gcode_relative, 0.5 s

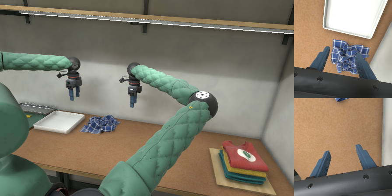R 858 -194 223, 0 -1 -100, 100 -4 0, 60. L 857 184 222, 1 0 -100, 100 -4 1, 60. Base. Camera -246 -393 680, 93 10 -35, 13 -99 7

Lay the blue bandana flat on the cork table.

T1 G91 G1 X0.3 Y-5.0 Z-1.2 A0.2 B0.0 C0.0 S59.8
T2 G91 G1 X0.3 Y-5.0 Z0.7 A0.2 B0.0 C0.0 S60.1
M100 (base) 0.0 8.5 1.6
